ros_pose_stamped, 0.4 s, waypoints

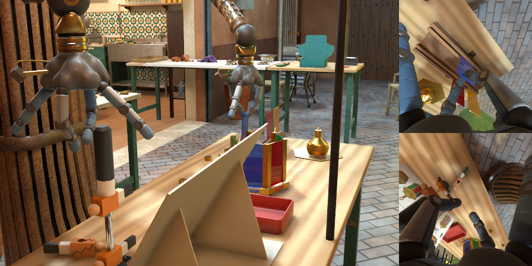R 416 -426 238, 0 0 -100, -25 97 0, 35, tips 0 -27 179, 146 0 157, 0 27 179, -146 0 158. L 454 449 132, 0 0 -100, -100 -1 0, 1, tips 0 10 180, 146 0 158, 0 -10 180, -146 0 157. Base. Camera 1033 -1124 474, -43 87 -24, 90 44 -2
right_pose: {position: {x: 0.4158, y: -0.4264, z: 0.2384}, orientation: {x: -0.127, y: 0.992, z: -0.001, w: 0.001}}
right_gripper: {position: 0.0345}
right_thumb: {thumb_x: 0.0000, thumb_y: -0.0271, thumb_z: 0.1787}
right_index: {index_x: 0.1459, index_y: 0.0000, index_z: 0.1575}
right_middle: {middle_x: 0.0002, middle_y: 0.0271, middle_z: 0.1790}
right_ring: {ring_x: -0.1458, ring_y: 0.0000, ring_z: 0.1576}
left_pose: {position: {x: 0.4536, y: 0.4487, z: 0.1319}, orientation: {x: 0.710, y: -0.705, z: 0.002, w: 0.001}}
left_gripper: {position: 0.0006}
left_thumb: {thumb_x: 0.0000, thumb_y: 0.0100, thumb_z: 0.1798}
left_index: {index_x: 0.1457, index_y: 0.0000, index_z: 0.1578}
left_middle: {middle_x: 0.0000, middle_y: -0.0102, middle_z: 0.1803}
left_ring: {ring_x: -0.1463, ring_y: 0.0000, ring_z: 0.1572}
base: {forward: 0.0000, left: 0.0000, turn_left: 0.000}

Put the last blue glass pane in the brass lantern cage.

right_pose: {position: {x: 0.4162, y: -0.4259, z: 0.2385}, orientation: {x: -0.127, y: 0.992, z: 0.000, w: 0.001}}
right_gripper: {position: 0.0344}
right_thumb: {thumb_x: 0.0000, thumb_y: -0.0266, thumb_z: 0.1788}
right_index: {index_x: 0.1457, index_y: 0.0000, index_z: 0.1576}
right_middle: {middle_x: 0.0002, middle_y: 0.0266, middle_z: 0.1782}
right_ring: {ring_x: -0.1462, ring_y: 0.0000, ring_z: 0.1575}
left_pose: {position: {x: 0.4541, y: 0.4484, z: 0.1558}, orientation: {x: 0.708, y: -0.706, z: 0.001, w: 0.001}}
left_gripper: {position: 0.0000}
left_thumb: {thumb_x: 0.0000, thumb_y: -0.0134, thumb_z: 0.1617}
left_index: {index_x: 0.1353, index_y: 0.0000, index_z: 0.1659}
left_middle: {middle_x: -0.0001, middle_y: 0.0241, middle_z: 0.1519}
left_ring: {ring_x: -0.1354, ring_y: 0.0000, ring_z: 0.1657}
